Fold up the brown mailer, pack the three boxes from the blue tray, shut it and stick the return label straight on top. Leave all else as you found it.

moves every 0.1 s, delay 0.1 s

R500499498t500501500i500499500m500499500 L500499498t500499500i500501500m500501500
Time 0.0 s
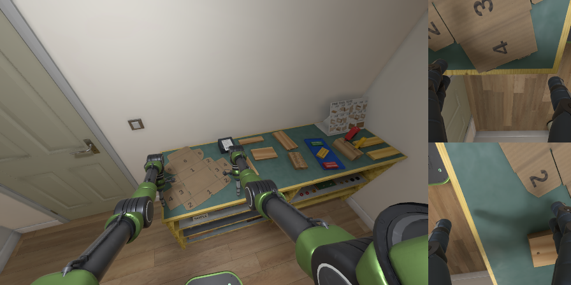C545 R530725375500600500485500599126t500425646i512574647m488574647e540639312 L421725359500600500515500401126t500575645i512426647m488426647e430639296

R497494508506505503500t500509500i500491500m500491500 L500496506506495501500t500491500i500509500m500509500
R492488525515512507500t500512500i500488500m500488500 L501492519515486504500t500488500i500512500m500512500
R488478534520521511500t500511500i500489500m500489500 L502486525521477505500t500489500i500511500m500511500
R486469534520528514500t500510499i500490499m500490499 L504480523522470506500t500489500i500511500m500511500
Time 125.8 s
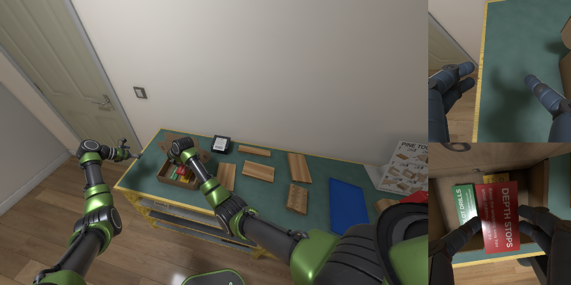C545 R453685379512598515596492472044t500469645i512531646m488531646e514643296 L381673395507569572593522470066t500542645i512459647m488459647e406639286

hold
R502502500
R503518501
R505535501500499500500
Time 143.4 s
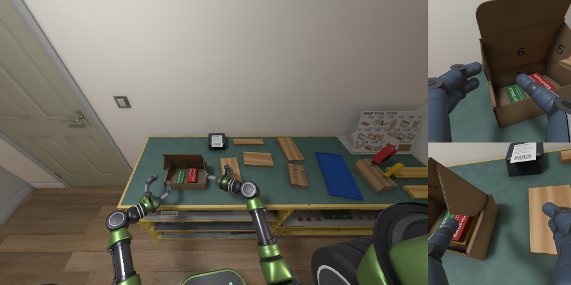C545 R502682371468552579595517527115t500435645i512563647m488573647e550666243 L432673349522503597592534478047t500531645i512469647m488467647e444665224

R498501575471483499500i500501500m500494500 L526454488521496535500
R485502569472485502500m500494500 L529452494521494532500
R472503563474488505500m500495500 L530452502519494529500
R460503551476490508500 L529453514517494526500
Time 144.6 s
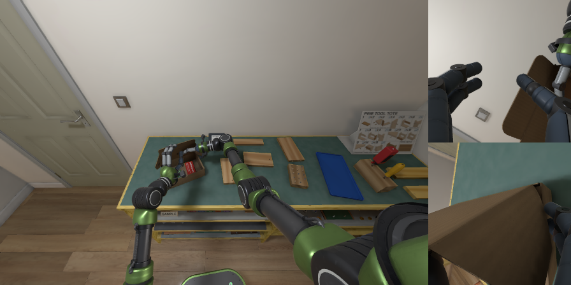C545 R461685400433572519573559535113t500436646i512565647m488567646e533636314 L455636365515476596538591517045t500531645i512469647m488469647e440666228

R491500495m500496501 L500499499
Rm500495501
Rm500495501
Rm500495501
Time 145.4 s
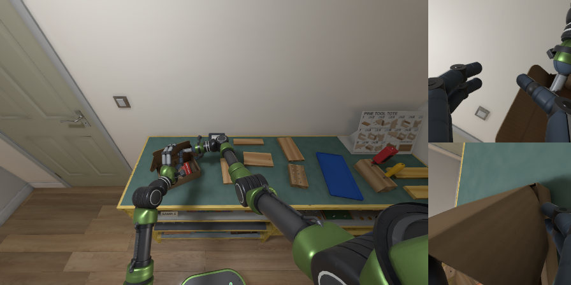C545 R458685399431570517571562534102t500442645i512559647m488565646e531634315 L454636365512477597541590516045t500531645i512469647m488469647e440666228

R521486496501501500500t500512500i500504500 L473513501488485469500
R518487497504502499500t500512500 L471510501487485467500
R513487498508503497500t500512500i500503500 L471508501487485467500
R508489498512505496500t500512500 L471506500487485466500
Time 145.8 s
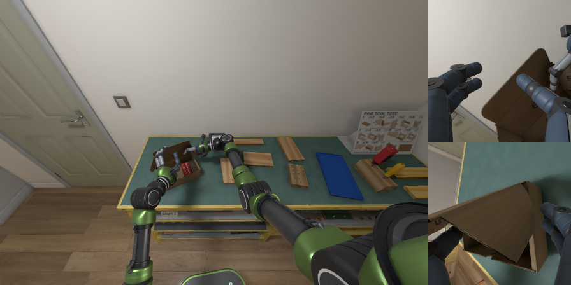C545 R464681399431570519572561535088t500456645i512560647m488564646e534639311 L444641366491490599567573513045t500531645i512469647m488469647e440666228

R506489497514506495500t500501500i500498500m500497501 L471506500487484467500
R504489497516506495500t500507499i500489501m500489502 L472507499487484466500
R504489497516506495500t500505500i500494500m500493500 L473509499488485466500
R504489498516507495500t500505500i500489499m500489499 L474513499488485466500
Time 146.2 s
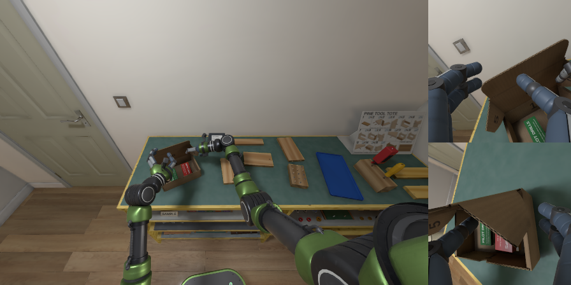C545 R466678399437570534577551539075t500464645i512555647m488558647e536646303 L435643366475511596587546518045t500531645i512469647m488469647e440666231

R504489498516507495500t500502500i500490499m500491499 L474517499487486467500
R503489498516507494500t500501500i500489500m500489500 L475522499487486467500
R503489498516507494500i500487500m500487500 L475527498487486466500
R503490498516507494500i500488500m500488500 L475535498488486467500
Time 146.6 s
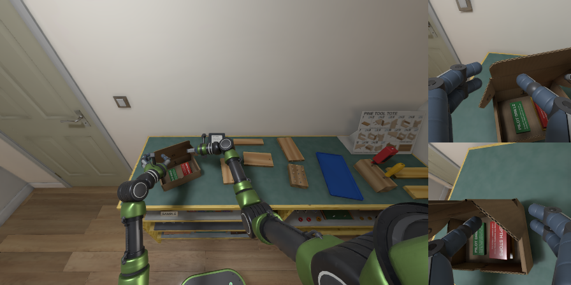C545 R467675399445566550583539540060t500468645i512544647m488547647e536651296 L426650366469535588595515528045t500531645i512469647m488469647e439666235

R503490498516507495500i500488500m500488500 L476541500489486468500
R502491499514506496500i500495500m500490500 L479540506491489475500
R499493499511504497500i500496500m500495500 L483536515494493483500
R496495501t500502500 L486530522
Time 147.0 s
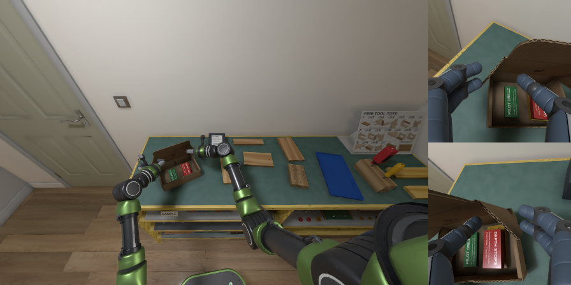C545 R468672399452560564588527540047t500468645i512533647m488533647e536655289 L419663367472555579591488541045t500531645i512469647m488469647e439666237

R494498502503501499500t500510498i500492499m500494499 L488526526
R494499502t500502500i500498500m500498500 L491518520500499499500
Rt500497500i500501500
L499503504
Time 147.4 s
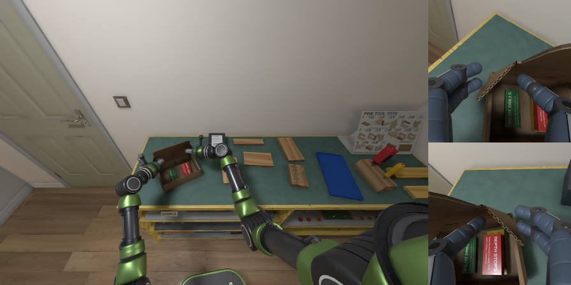C545 R466671400454558567589525539038t500473645i512528646m488530646e536655288 L415671374473558577589484543045t500531645i512469647m488469647e437665243

Ri500502500
hold
hold
R501499501499502500500t500504500i500496500m500495500 L500498500501495495500t500496500i500505500m500505500
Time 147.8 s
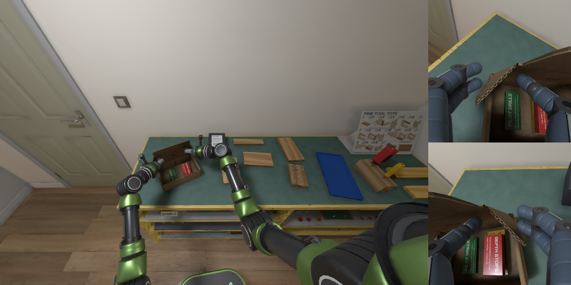C545 R466671400454558567589525539045t500468645i512531646m488530647e535655288 L415671375473558577589484543045t500531645i512469647m488469647e437665244

R501498503498504501500 L500497500502490489500
R501497503493510505500i500496500m500495500 L500497500503485483500t500496500i500505500m500505500
R500497501488515510500t500504500i500496500m500495500 L501497500503482479500t500496500i500505500m500505500
R498497499485517513500i500496500m500495500 L503497501503481477500t500496500i500505500m500505500
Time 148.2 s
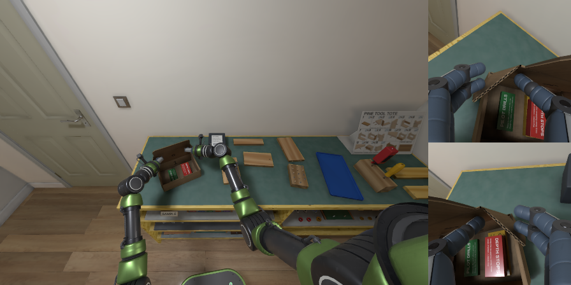C545 R466671401457559568590528533036t500472645i512527646m488525646e535655288 L415671375472560575581473552037t500527645i512474647m488474647e437665243

R496497497484517514500t500504500i500496500m500500501 L505497502503482477500t500496500i500505500m500499500
R493497495487514512500t500504501i500496501m500501500 L508497502502485481500t500496500i500505500m500498500
R492498493490511509500i500496501 L510498503501489487500t500496500i500505500
R491499492495506506500t500504500i500495500 L511499502502494493500t500496500i500505500
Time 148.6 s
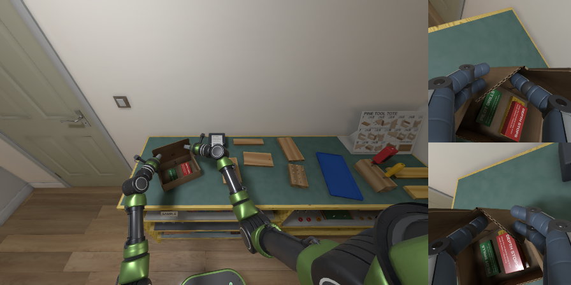C545 R465670400460564565589545511029t500477645i512522647m488525647e534656286 L416671376473565571562455565028t500522645i512480647m488474647e438665243

R493500493499503504500t500505500i500494499 L510500501t500496501i500505500
R495501493t500505500i500494500 L509501499503499500500t500496501i500505500
R497501494502501502500t500504500i500495500 L507501499t500496500i500505500m500501500
R499501495502500501500t500505500i500495500 L505501499502500501500t500494500i500505500
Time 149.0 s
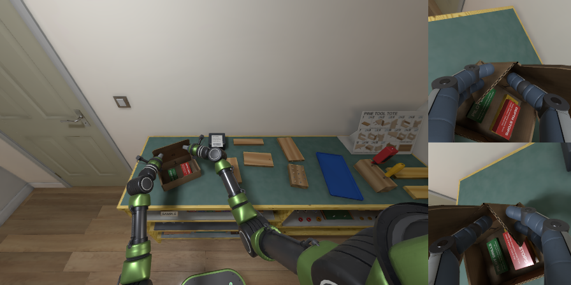C545 R463671398459564565587549506021t500483645i512516647m488526647e534657284 L419671377472564572557451566022t500517646i512485647m488472647e438665243

Rt500505500i500494500 Lt500494500i500505500
Rt500505500i500495500 Lt500495500i500501500
Rt500505500i500500499 L501499499t500495500
R500499499t500505500i500500499 Lt500495500
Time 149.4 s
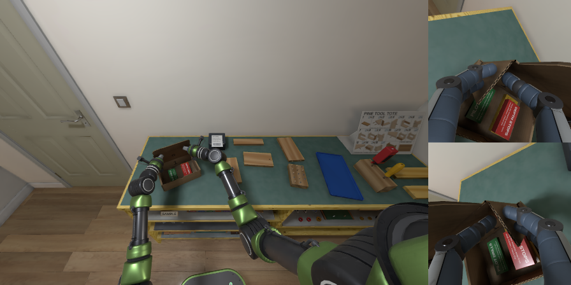C545 R462671398459563566587549507014t500488645i512512647m488526647e534657283 L420671377472563572558451565014t500511646i512488647m488472647e438665242

Rt500505500 Lt500497500i500502500
Rt500501500i500499500 Lt500496498i500505498m500505499
Rt500503498i500495499m500495499 Lt500493496i500509497m500509498
Rt500507496i500492497m500491498 Lt500490494i500511495m500512497
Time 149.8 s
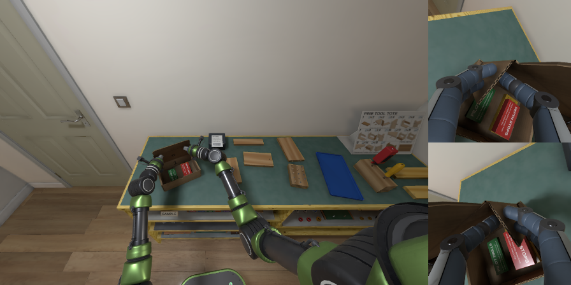C545 R462671398459563566587549507010t500492645i512513647m488526647e534657283 L420671377472563572558451565009t500506645i512488647m488473647e439665242

Rt500510495i500489496m500489497 Li500510496m500510497
Rt500508496i500491496 Lt500493497i500510496m500509498
Rt500507497i500491497m500492498 Lm500508498
Rm500492498
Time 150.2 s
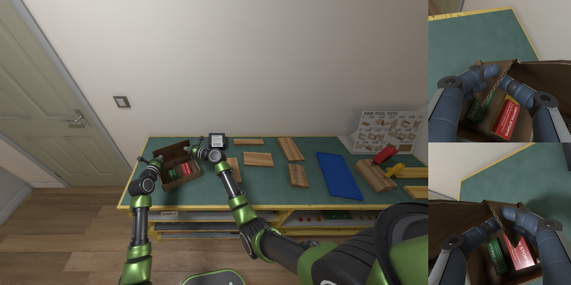C545 R462671397459563566587549507001t500497643i512510646m488521646e534657283 L420671376472563572558451565002t500503643i512491646m488477646e439665241

hold
R501500499500499500500 L501500499500501499500
R502501498499498499500i500490496 L502501499500503499500
R504505494503497500500t500507496 L504505495503505501500
R506509489509496503500t500506497i500492497m500493498 L507509490508506504500
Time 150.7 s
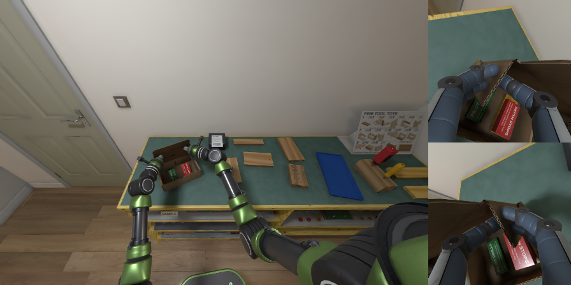C545 R462671398459563566587549508001t500497643i512510646m488521646e534657283 L420671377473563573558451565002t500503643i512491646m488477646e438665242

R508515484515496505500t500508497i500491497m500492498 L509515485514507507500
R509519482519496507500 L510518482517508509500
R510522482520496507500i500490496m500493498 L509522481519508510500i500511496m500505499
R510524484521496508500t500507496 L507524482519508510500
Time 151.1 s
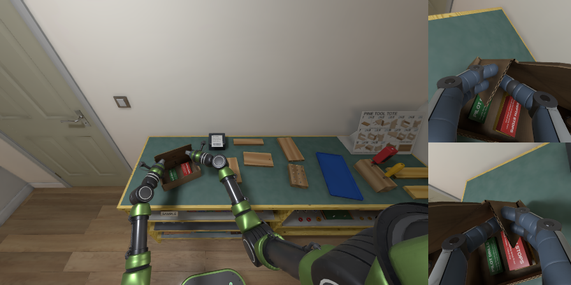C545 R464674394454553571585550518001t500497643i512510646m488520646e537660278 L422674374475553581566448554001t500503643i512490646m488479646e440666234

R509526486521496508500 L506525484519507511500
R509526487522497507500 L504526485519506512500
R507527489522498507500 L504526487520504513500
R506527490522499507500 L503526489520502513500
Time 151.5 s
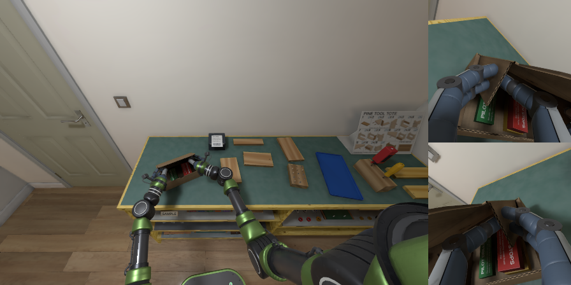C545 R467681390447531579579551533000t500497643i512510646m488519646e540662272 L424681369478532592576447537001t500503643i512490646m488480646e441666227

R504521493517500506500 L502520492515501510500
R503513496511500504500 L501512495509500506500
L500505498
hold
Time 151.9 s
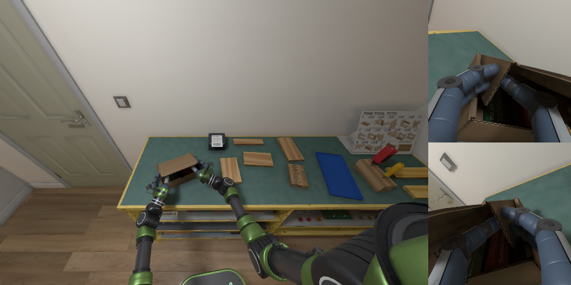C545 R468688388445512583576548544000t500497643i512510646m488519646e540662272 L425688366477513596583451527001t500503643i512491646m488480646e441666226

hold
hold
L501500499t500495497i500506498m500502499
L502499498t500499500i500501500m500501500
L503498495499500502500t500501500i500499500m500499500
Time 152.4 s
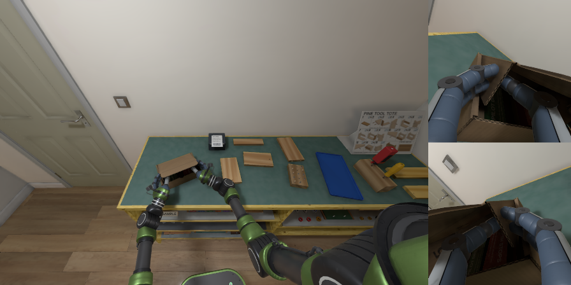C545 R469688387445510583576548545000t500497643i512509646m488519646e540662273 L425688366476511596583451526002t500504644i512491646m488479646e441666226

L504497490498501505500t500503500i500497500m500498500
L508496478494502513500t500504500i500497500m500497500
L509495467490503520500t500509501i500494500m500494500
L497492460485505521500t500520501i500484499m500484499
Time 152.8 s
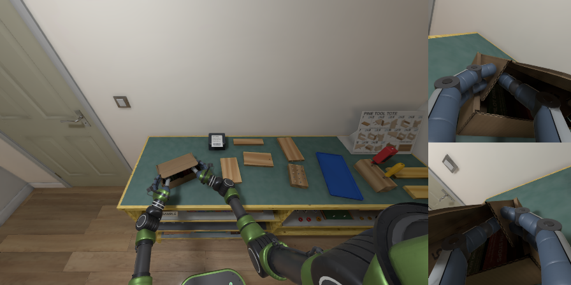C545 R469688387445510583576548545000t500497643i512509646m488519646e540662272 L427687362477513596587459527009t500507644i512487647m488476646e442665223

L478488460481507518500t500527501i500478500m500478500
L456487468477509512500t500530501i500474500m500474500
L441488480473511506500t500530500i500473500m500473500
L436493506471512500500t500529500i500472500m500475500
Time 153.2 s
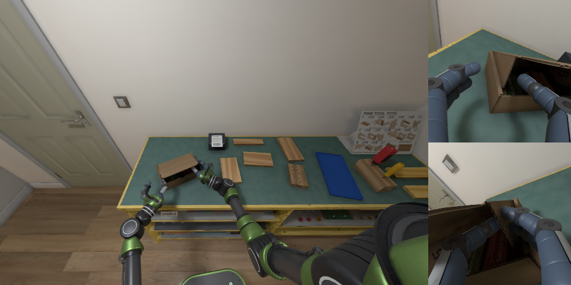C545 R468688388445510583576548545000t500497643i512509646m488519646e540662273 L420684351481528594595481524063t500537646i512463647m488451647e446664214

L436496532470513496500t500523500i500477500m500480500
L439497552471514494500m500490500
L444496562472514492500m500499500
L458497569474514489500m500505500
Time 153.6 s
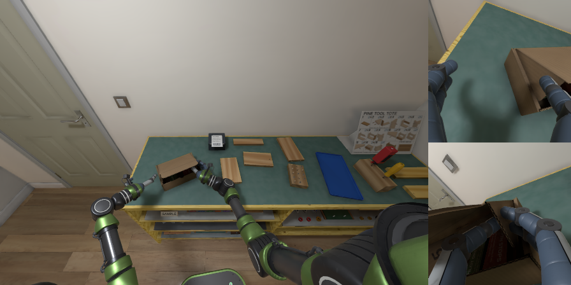C545 R468688387445510583576548545000t500497643i512509646m488519646e540662273 L401683360497556583598484515114t500564646i512437647m488428647e437666236

L474500572477514486500m500506500
L490501568481513485500m500505500
Rt500508496m500496499 L499501560485511486500
L505502553487509487500
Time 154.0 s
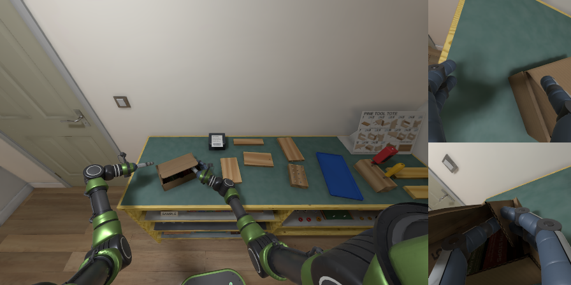C545 R469688387445510583576548545000t500497643i512509646m488519646e541662272 L393685382518573566596472505112t500565646i512436647m488435647e415654269

L520502544490509487500
L542502536494509487500
L562502527497508488500
L574502521499508489500
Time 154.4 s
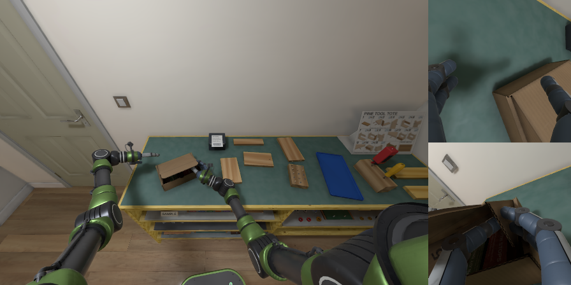C545 R469689387445510583576548545000t500497643i512509646m488519646e541662272 L401686396535576555591458499112t500565646i512436647m488436647e407637289

L579501516501507489500
L579501514501508489500
L565502505502506492500
L545503496503504496500
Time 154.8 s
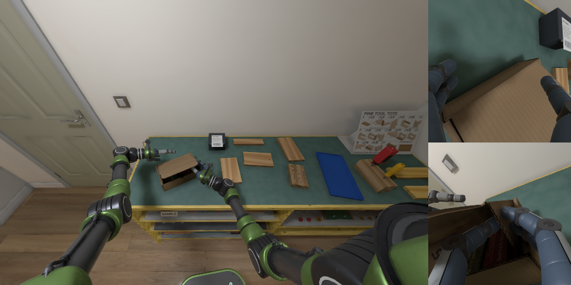C545 R469688387445510583576548545000t500497643i512509646m488519646e540662272 L425686402549571551585448491112t500565646i512436647m488436647e413634296

L525504489503502498500
hold
L505500495
hold
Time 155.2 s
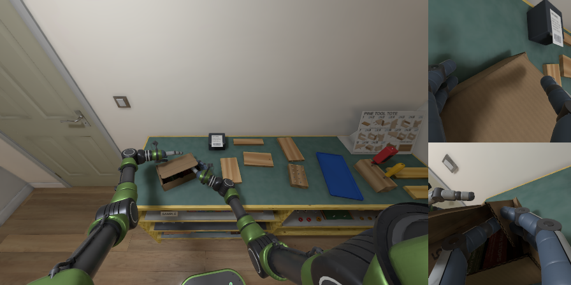C545 R469688387445510583576548545000t500497643i512509646m488520646e540662272 L434687400552568552583446488112t500565646i512436647m488436647e418639294

hold
hold
R500499498t500506497i500494498m500497499
R501498497t500501500i500499500m500499500
R502498496500499499500t500499500i500501500m500501500
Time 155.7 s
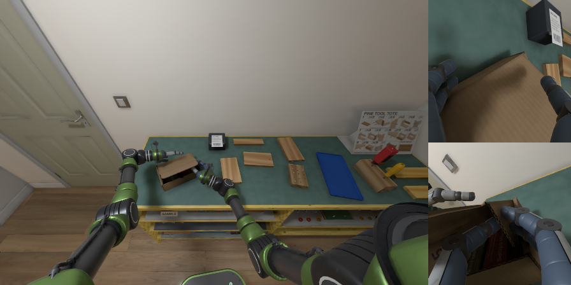C545 R469688387445510583576548545001t500497643i512509646m488520646e541662272 L434688400552568552583446488112t500565646i512436647m488436647e418639293

R504497494501498497500t500497500i500502500m500502500
R510495486505494489500t500496500i500503500m500503500
R517493477509490481500t500492500i500506500m500505500
R520490471515489475500t500481502i500514500m500515500
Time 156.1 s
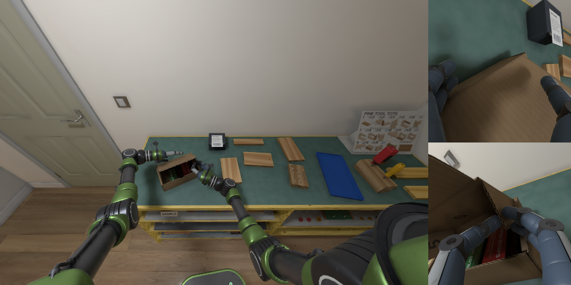C545 R470688384443511581577542549007t500493644i512513647m488523647e542663269 L434688400552568552583446488112t500565646i512436647m488436647e418639293

R519486471519490472500t500478502i500519499m500515500
R513480474524492472500t500482501i500515500m500509500
R508475477528494474500i500508500m500501500
R504472479531495475500t500496500i500502500m500496500
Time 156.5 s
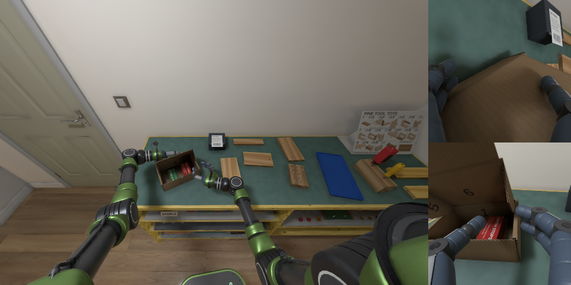C545 R475683375438513577578506562045t500471645i512530646m488536647e546665261 L434688400552568552583446488112t500565646i512436647m488436647e418639293

R502471479532496476500m500495500
R500468479532497476500m500496500
R497465478532499477500
R490459477533501478500
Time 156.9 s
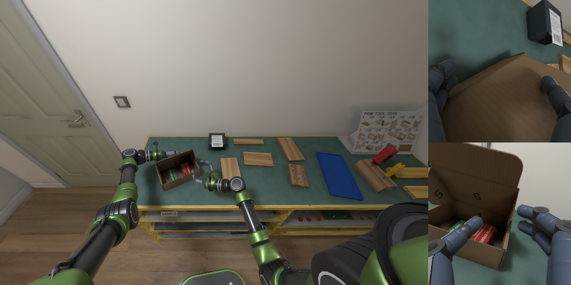C545 R476674369436503577571464560045t500469645i512531646m488531647e548666254 L434688400552568552583446488112t500565646i512436647m488436647e418639293

R483455476534504480500
R477451479534506481500
R472450486532507482500
R464451501529508483500
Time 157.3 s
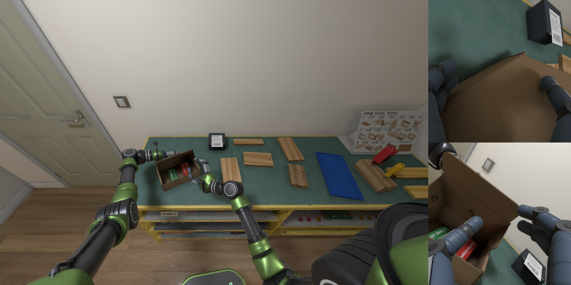C545 R470659363439489578561430537045t500469645i512531646m488531647e549666247 L434688400552568552583446488112t500565646i512436647m488436647e418639294

R456452517526508484500
R451454528524508485500
R451457531521508486500 L500499499
R464468522515506490500
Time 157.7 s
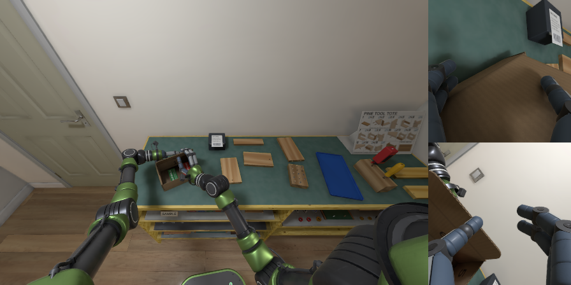C545 R456644368442477578549413510045t500469645i512531646m488531647e545665254 L434688400552568552583446488112t500565646i512436647m488436647e418639294

hold
R494492503
hold
hold
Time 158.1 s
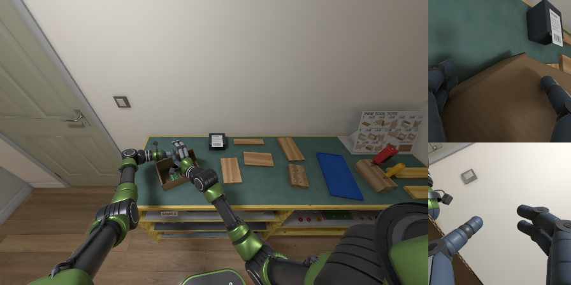C545 R450638372444473578543410499045t500469645i512531646m488531647e538664262 L434687400552568552583446488112t500565646i512436647m488436647e419639293

hold
R497505506 L499498499498498498500
R493511511501500500500 L498498499497496496500
R495514507503500501500 L498497499497496496500
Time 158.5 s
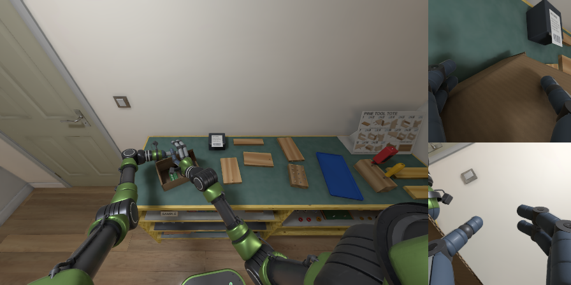C545 R449639373444473578543410499045t500469645i512531646m488531647e538664263 L434687400552568552583445489112t500565646i512436647m488436647e418639293

R500516499505500502500 L499498499
R505516491506500503500
R507517488506500503500t500499500
R507519488506500503500
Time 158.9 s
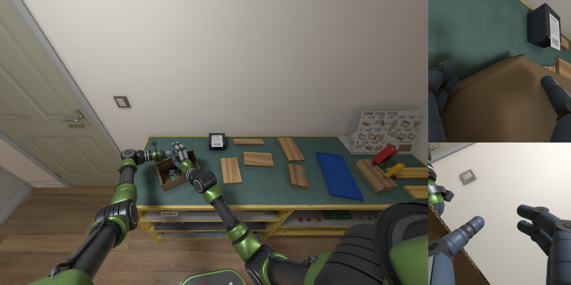C545 R449643373444467577545411494042t500471645i512531646m488531647e538664263 L433687400553567552581442493112t500565646i512436647m488436647e418639293

R507521489506500503500t500496500
R507522489507500503500t500495501
R506526489507501503500
R505528491506501503500t500492501 Lm500501500
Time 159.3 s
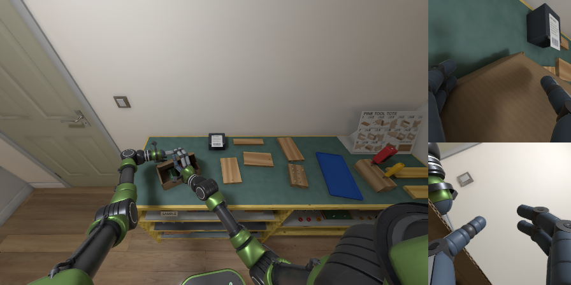C545 R451649370446461574548413489040t500474645i512531646m488531647e541665259 L433687401552567552582443492112t500565646i512436647m488434647e418639294

R503530492505500503500t500490501 L501501498500501501500
R502533496t500488501 L502502497501501502500m500505501
R500535500t500485502 L503503495502501502500
R497535504500501500500t500483502 L504503494502501502500m500511503
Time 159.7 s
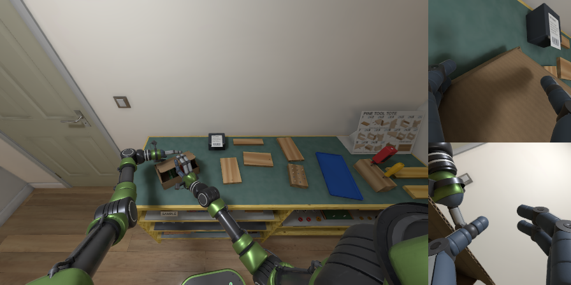C545 R452657367446456572550415485037t500477644i512531646m488531647e543665256 L432686401552567553583445489116t500565646i512436647m488427644e417638295

R493533507498501499500t500481502 L505504493502501502500m500515504
R491523509491500495500t500484501 L504504494502500502500m500517504
R492517508484500492500 L505503494503501502500m500517504
R496515507481501490500t500495501 L506503493504502503500m500516504
